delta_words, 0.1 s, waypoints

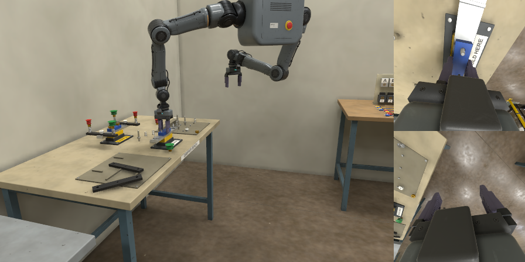R 250 273 2087, 0 100 0, 90 0 44, 94. L -200 466 1632, 0 100 0, 95 0 -32, 31. Base. Camera 544, -1 28 96, 100 3 0

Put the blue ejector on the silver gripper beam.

R left 1 down 1 away 1 L right 0 tipaway 0 open 12 B500500500
